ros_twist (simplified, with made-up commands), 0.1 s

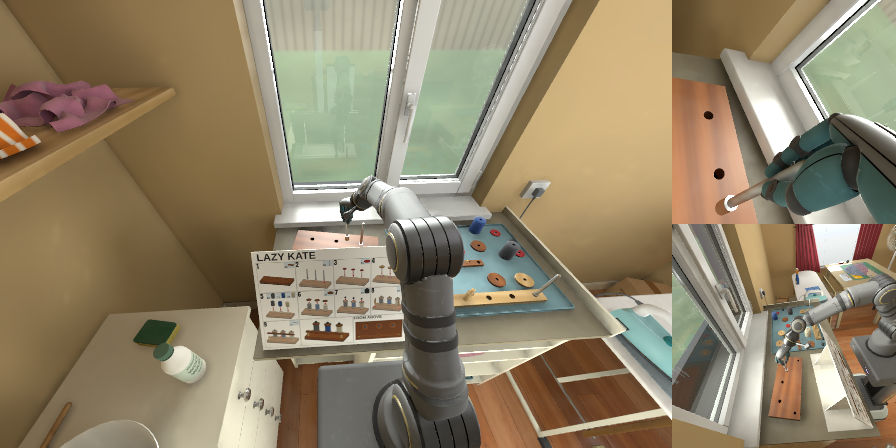R 601 79 174, 0 -1 -100, 90 44 -1, 2, tips 13 31 104, 18 46 106, 3 45 104. Base. Camera 22 154 716, 72 -5 -69, -6 -100 0

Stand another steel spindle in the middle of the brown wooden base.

twist: {linear: {x: 0.054, y: 0.067, z: -0.064}, angular: {x: 0.04, y: 0.00, z: 0.03}}
gripper: {position: 0.000}
thumb: {thumb_x: 0.000, thumb_y: 0.000, thumb_z: 0.000}
index: {index_x: 0.000, index_y: 0.000, index_z: 0.000}
middle: {middle_x: 0.000, middle_y: 0.000, middle_z: 0.000}
cmd_vel: {linear: {x: 0.000, y: 0.000}, angular: {z: 0.00}}
